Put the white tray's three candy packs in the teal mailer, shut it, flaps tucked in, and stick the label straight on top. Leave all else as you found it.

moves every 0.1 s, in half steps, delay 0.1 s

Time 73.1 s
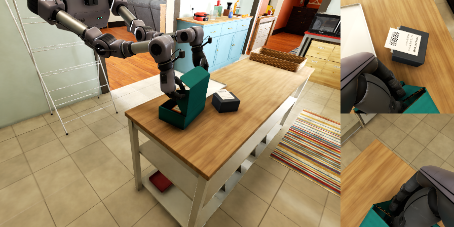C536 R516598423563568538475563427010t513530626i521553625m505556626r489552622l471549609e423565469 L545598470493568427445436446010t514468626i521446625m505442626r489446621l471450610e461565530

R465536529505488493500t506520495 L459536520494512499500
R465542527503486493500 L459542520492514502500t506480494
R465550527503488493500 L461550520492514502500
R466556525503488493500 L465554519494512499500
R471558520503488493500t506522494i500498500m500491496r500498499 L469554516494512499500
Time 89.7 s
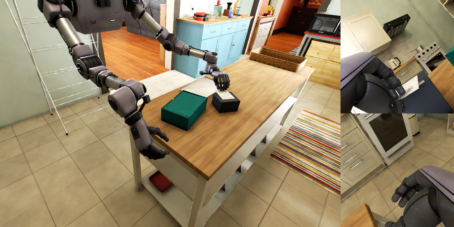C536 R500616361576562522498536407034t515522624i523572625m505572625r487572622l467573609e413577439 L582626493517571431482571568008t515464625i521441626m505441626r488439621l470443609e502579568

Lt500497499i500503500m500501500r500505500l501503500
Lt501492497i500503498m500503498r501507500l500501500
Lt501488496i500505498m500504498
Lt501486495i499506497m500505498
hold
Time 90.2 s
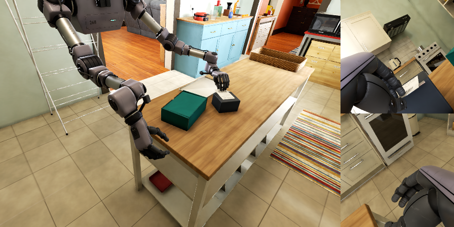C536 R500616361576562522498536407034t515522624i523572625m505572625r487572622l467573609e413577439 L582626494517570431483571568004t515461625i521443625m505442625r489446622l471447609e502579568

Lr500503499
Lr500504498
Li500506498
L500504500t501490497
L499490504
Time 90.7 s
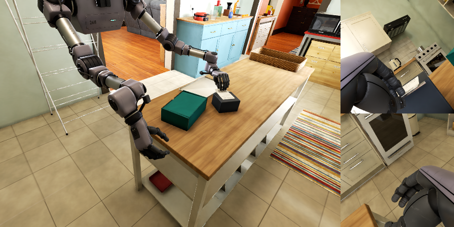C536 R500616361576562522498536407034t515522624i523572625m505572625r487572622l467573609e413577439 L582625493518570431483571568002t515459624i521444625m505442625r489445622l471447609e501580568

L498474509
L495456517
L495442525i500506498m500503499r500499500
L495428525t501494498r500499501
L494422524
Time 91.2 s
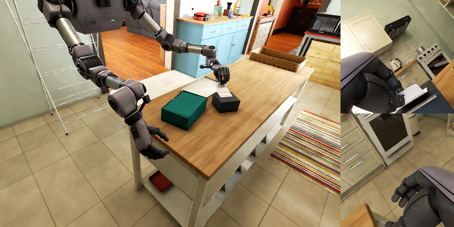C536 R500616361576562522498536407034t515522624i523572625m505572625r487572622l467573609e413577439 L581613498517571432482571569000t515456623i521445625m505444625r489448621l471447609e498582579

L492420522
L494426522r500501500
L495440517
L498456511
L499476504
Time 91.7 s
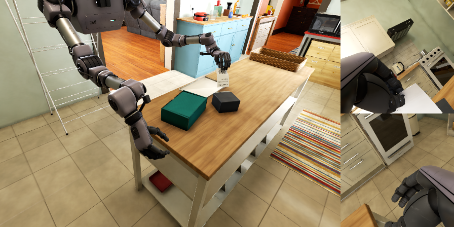C536 R500616361576562522498536407034t515522624i523572625m505572625r487572622l467573609e413577439 L580596503517571432482570569000t515456623i521445625m505444625r489448621l471447609e498579590

hold
hold
hold
hold
B500495504
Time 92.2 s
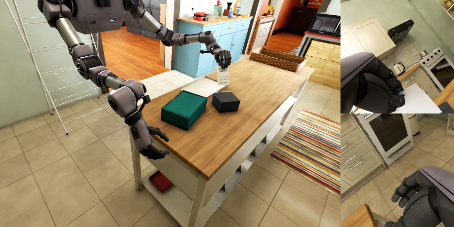C536 R500616361576562522498536407034t515522624i523572625m505572625r487572622l467573609e413577439 L579594503517571431482571568000t515456623i521445625m505444625r489448621l471447609e498578591

B500486510
B501476517
B502467523
B503459529
Li500506498m500504498r500501500 B504450536
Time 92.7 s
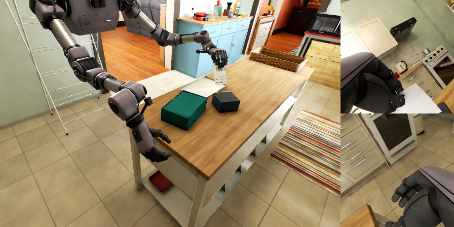C536 R503616358574562527504536407034t515522624i523572625m505572625r487572622l467573609e411577429 L573594505522571433477571567000t515456623i521445625m505444625r489448621l471447609e485578587

B505445539
B505439544
B505435547
B506433548
B506433548
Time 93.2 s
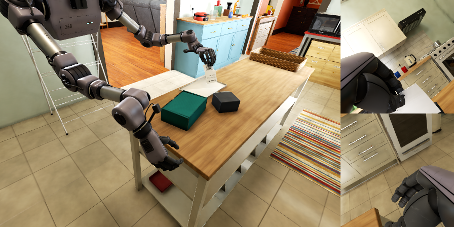C536 R512616350568562539520536409034t515522624i523572625m505572625r487572622l467573609e410577405 L555594507533571437466571562000t515456623i521445625m505444625r489449621l471447609e456578574

B506433548
B506435547
B505437545
B504443540
B504448537
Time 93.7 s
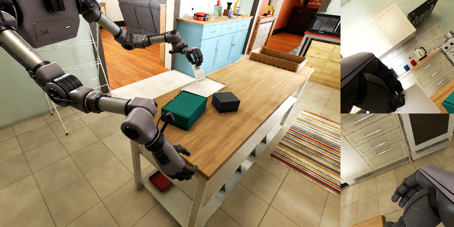C536 R522616344561562550534536413034t515522624i523572625m505572625r487572622l467573609e411577385 L540594507543571443457571556000t515456623i521445625m505444625r489449621l471447609e433578558

B504457531
B503464527
B502474519
B501482513
B500492506
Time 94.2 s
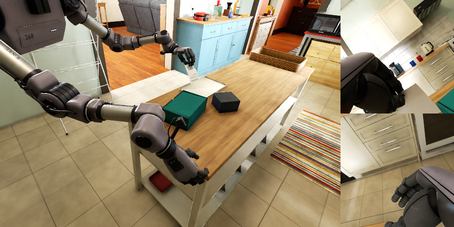C536 R529616341555562556543536417034t515522624i523572625m505572625r487572622l467573609e415577368 L530594504548571448451571551000t515456623i521445625m505444625r489449621l471447609e416578543

hold
hold
hold
hold
L495500483500498500500
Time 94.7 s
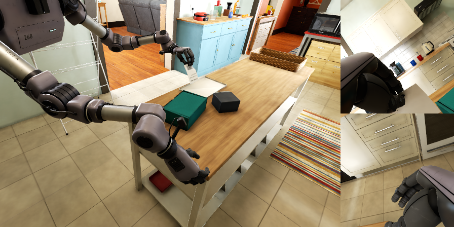C536 R529616342555562556543536417034t515522624i523572625m505572625r487572622l467573609e415577368 L529594505548571448451571551000t515456623i521445625m505444625r489449621l471447609e415578543

L491500463500494502500
L484500440500492502500
L479498423502490502500
L474496411502486502500
L472494401502484502500
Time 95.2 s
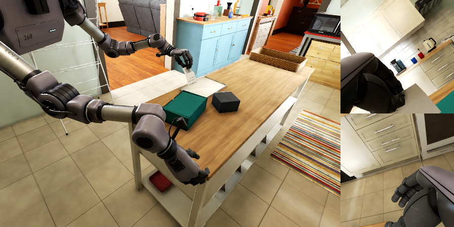C536 R529616342555562556543536417034t515522624i523572625m505572625r487572622l467573609e415577368 L525594488551572454446569548000t515456623i521445625m505444625r489449621l471447609e409589533

L472494400502484502500
L472496401502484502500
L476498409502486502500
L477496417502488502500
L484496438502490502500
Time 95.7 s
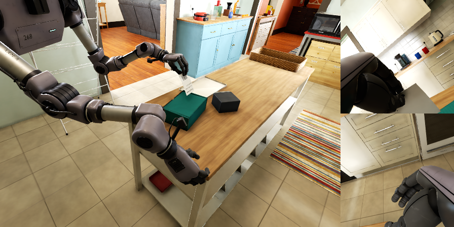C536 R529616341555562556543536417034t515522624i523572625m505572625r487572622l467573609e415577368 L518592463556574462439567541000t515456623i521445625m505444625r489449621l471447609e402603499

L490498457502494500500
L494498479502496500500t501495498i499507497r500501500l500501500
hold
hold
hold
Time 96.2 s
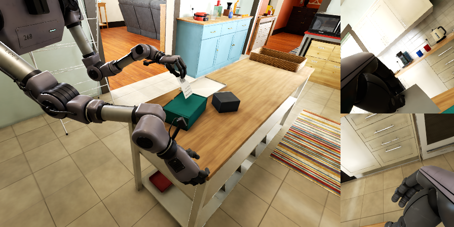C536 R529616342555562556543536417034t515522624i523572625m505572625r487572622l467573609e415577368 L516592457557574465437567539000t515457623i521446624m505445625r489450621l471448609e400603489

hold
L507516493495500495500
L516532487491498487500
L519548482491496484500
L517558482491496484500
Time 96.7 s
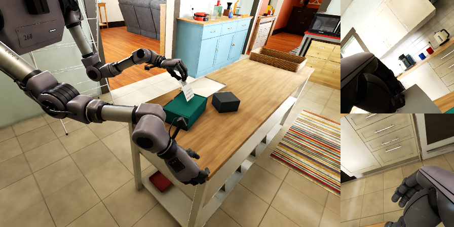C536 R529616342555562556543536417034t515522624i523572625m505572625r487572622l467573609e415577368 L518596455561569463441572536000t515457623i521446624m505445625r489450621l471448609e399604488

L505560493
L489552506
L480548512
L476548513
L478546512
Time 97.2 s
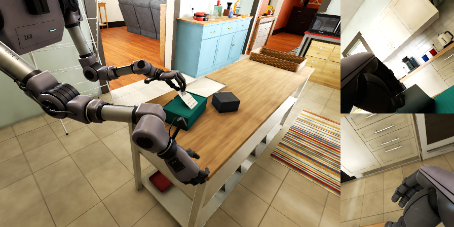C536 R529616342555562556543536417034t515522624i523572625m505572625r487572622l467573609e415577368 L517611455566565461444576533000t515457623i521446624m505445625r489450621l471448609e394605490

L482542512500500502500
L485536509503500505500
L491526506506500511500
L498514500512502520500
L502504498516502527500
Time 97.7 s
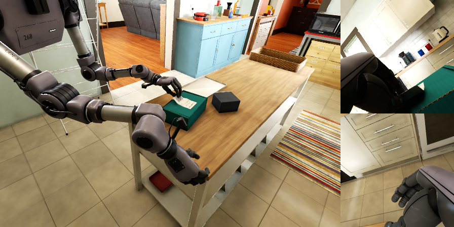C536 R529616342555562556543536417034t515522624i523572625m505572625r487572622l467573609e415577368 L513621457561570464440571536000t515457624i521446624m505445624r489449622l471448609e389606493

L504500497518500529500
L502502498515498526500t502492498i500505498m500502499
L502500498509498516500
hold
Lr500503498
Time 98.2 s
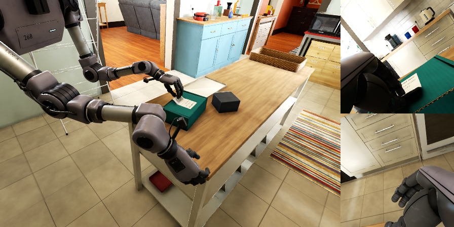C536 R529616342555562556543536417034t515522624i523572625m505572625r487572622l467573609e415577368 L513621457546585473427553543000t515458624i521446624m505445624r489448622l471448609e395605487

hold
L500502500500500502500t501493498i500504499m500502499r500503499
L502498498507500513500t500498500i500501500m500501500r500501500
L505494497515500524500t500501500i500499500m500499500r500500501
L507492495516500527500r500499500l500499500
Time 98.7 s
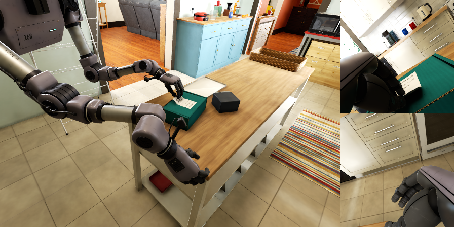C536 R529616342555562556543536417034t515522624i523572625m505572625r487572622l467573609e415577368 L513621457540588476424547545000t515459625i521445625m505444625r489448622l471448609e396604486

L507496495516500527500t500498500i500501500m500501500r500501500l500501500
L507498495518500527500t500499500i500501500m500501500r500500499l500499500
L507500495518500527500t500500499i500499500m500498500r500499500l500498500
L509502494516500529500t500503499i501495500m500494500r500495500l499495500
L509504494516500529500t501500498i500497500m500498500r500498500l500498500
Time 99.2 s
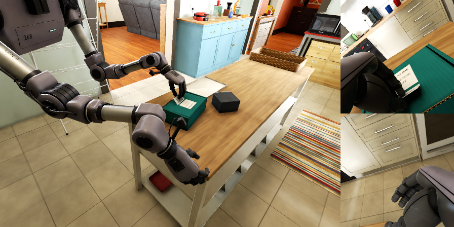C536 R529616342555562556543536417034t515522624i523572625m505572625r487572622l467573609e415578368 L514621457516598491415518550004t514463625i521445624m505443624r489446622l471447609e408599479

L509504496518500527500t501503498i500495500m500497500r500495499l499496500
L509504494517500525500t501503499l499496500
L507506495515500526500t500507499i501494500m500494500r499492500l499494500
L505506497513500524500t500506500i500495501m500494501r500495500l499493500
L504504497509500515500t500509500i501493501m500491501r499493500l498493500
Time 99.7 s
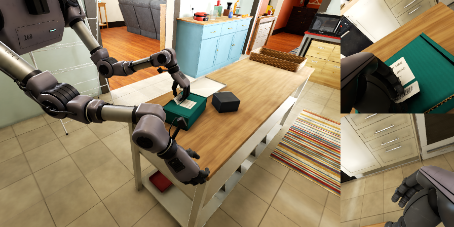C536 R529616342555562556543536417034t515522624i523572625m505572625r487572622l467573609e415578368 L516622456489599506415487551019t515470623i522436625m505436624r488437622l469439609e424589472

L502502498t500508500l499494500
L500502500t500511500i501493500m500493500r499493500l498493500
L502502500m500497500r500496500
L504502499t500511500i501489500m500493500r499494500l499494500
Lt500506501i501489501m500493501l499496500
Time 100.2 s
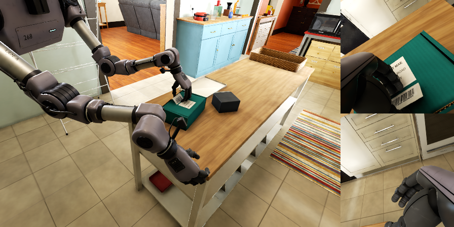C536 R529616342555562556543536417034t515522624i523572625m505572625r487572622l467573609e415577368 L516622456487599508415484550037t515481623i523431625m505428625r487429621l467429609e425588471

Li501485500m500489500r499494500l499494500
L496504501t500500501i501486500m500490500l499495500
L494504501t500503501i502483500m500487500r499493500l499494500
L492504502t500505500i502482499m500487500r499492500l499495500
Li502484499m500489500l499496500
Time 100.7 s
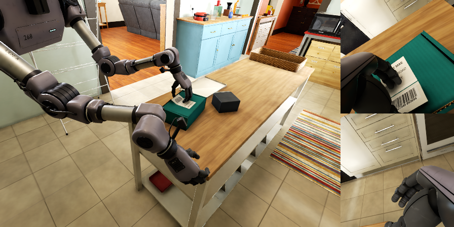C536 R529616342555562556543536417034t515522624i523572625m505572625r487572622l467573609e415577368 L516622456487599508415485550058t515487625i524415625m505414624r486420622l465421609e425588472

Lt500503500l499496500
Li501493500m500496501r500499500
Li500496500
L498506498500500500500t500501500i500502501m500499501r500499500l500499500
L497500495492500489500i499508501m500504501
L496496489485500476500i499509501m500505501
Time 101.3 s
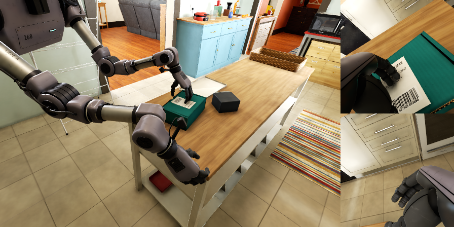C536 R529616342555562556543536417034t515522624i523572625m505572625r487572622l467573609e415578368 L516621456489599507415487550067t515490624i525407625m505409625r486416621l464416609e423590472

L499496472488500480500m500505500
L503502453494500489500t500498500i500501500m500500499
L507512462t500494500i500502500m500500499
L505520483t500501500i500501500m500502500
L500516500t500502500
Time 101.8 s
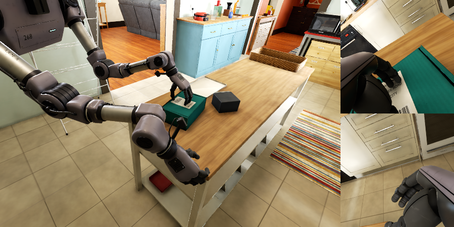C536 R529616341555562556543536417034t515522624i523572625m505572625r487572622l467573609e415577368 L516623447501600499414501551058t515487624i524416625m505414625r486416621l464416609e418592468

L498508502
L498496502t500503500
L502486500m500501501
L515486493t500501500
L526498485
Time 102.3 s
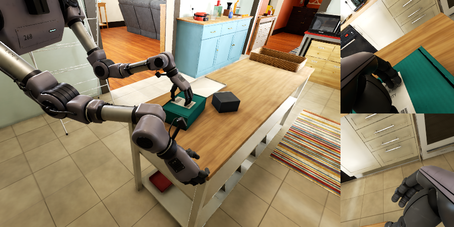C536 R529616342555562556543536417034t515522624i523572625m505572625r487572622l467573609e415578368 L517622447501600499414502551060t515491624i524416625m505416625r486416621l464416609e419591468

L520512488
L505520497
L498516500
L496510503m500499500
L499498506
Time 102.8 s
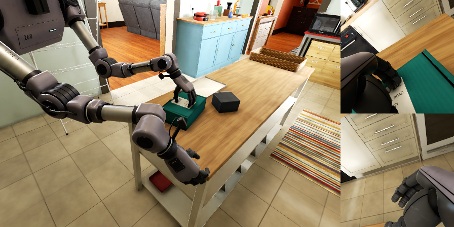C536 R529616342555562556543536417034t515522624i523572625m505572625r487572622l467573609e415577368 L521623445502600499414502551059t515491624i524417625m505417625r486416621l464416609e421589467

L503486514m500498500
L516486531
L527498542
L518512531
L507520513
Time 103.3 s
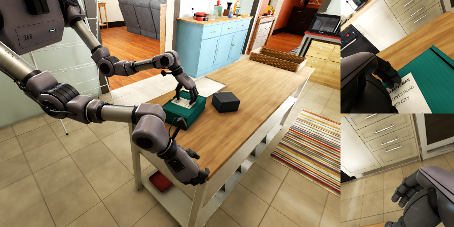C536 R529616342555562556543536417034t515522624i523572625m505572625r487572622l467573609e415578368 L525622452501600500414501551060t515491624i524416625m505416625r486416621l464416609e425588473

L500516502
L498508500m500500501
L495498503
L491486504t500499500
L484488509
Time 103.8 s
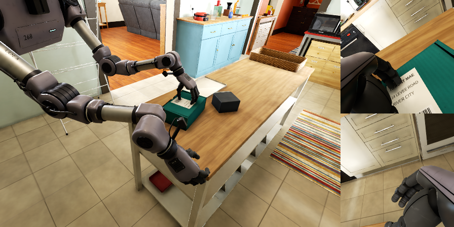C536 R529616342555562556543536417034t515522624i523572625m505572625r487572622l467573609e415578368 L524622453501600499414502551060t515491624i524417625m505416626r486416621l464416609e425588473

L478498512
L482514510
L491520504
L498516500
hold
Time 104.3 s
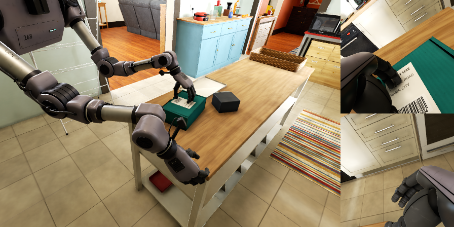C536 R529616342555562556543536417034t515522624i523572625m505572625r487572622l467573609e415577368 L521623455502600499414502551059t515490624i524416625m505417625r486416621l464416609e422591474

hold
L496496503t500501500i500497500m500497500r500499500l500498500
L496478503m500496500
L494454501500500498500t500505500i500495500m500494500r500495500l499497500
L488434502497500495500t500507500i501493500m500493500r499492500l499497500
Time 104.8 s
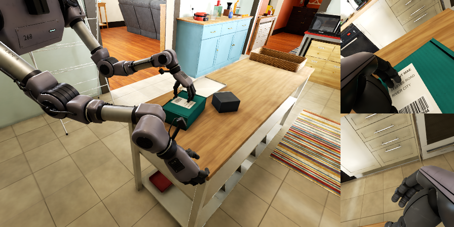C536 R529616342555562556543536417034t515522624i523572625m505572625r487572622l467573609e415578368 L520618455502600499414503551064t515492624i524414625m505413625r486414622l464414609e422591474

L475426507494500491500t500508500i501492500m500492500r499492500l499496499
L465422511492500489500t500506500m500495500l499496499
L466428513492500489500l499496499
L471434510494502491500r500499500
L479450506495502493500
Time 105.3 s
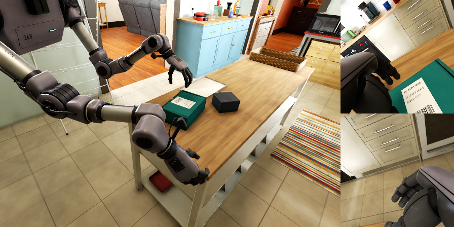C536 R529616342555562556543536417034t515522624i523572625m505572625r487572622l467573609e415577368 L513598458512599493415514551080t515501624i525406625m505406625r485406622l463409608e418594475

L483464505497500495500
L491484504
L498496500
hold
hold
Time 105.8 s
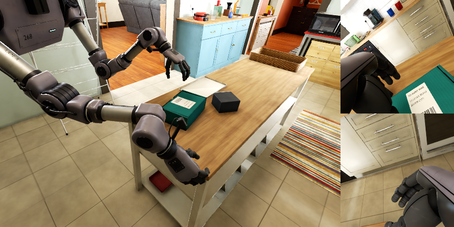C536 R529616342555562556543536417034t515522624i523572625m505572625r487572622l467573609e415577368 L511593458515599492415517550080t515501624i525406625m505406625r485406622l463409608e417594475

hold
hold
hold
hold
hold
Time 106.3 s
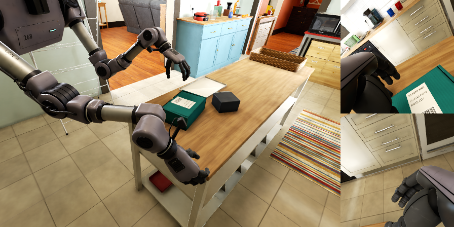C536 R529616342555562556543536417034t515522624i523572625m505572625r487572622l467573609e415577368 L511593458515599492415517550080t515501624i525406625m505406625r485406622l463409608e417594475

hold
hold
hold
hold
hold
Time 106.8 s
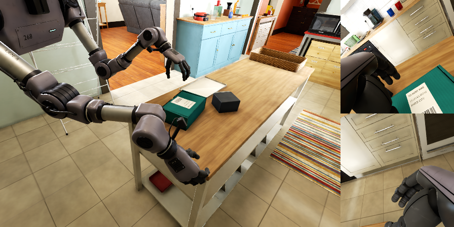C536 R529616342555562556543536417034t515522624i523572625m505572625r487572622l467573609e415577368 L511593458515599492415517550080t515501624i525406625m505406625r485406622l463409608e417594475

done
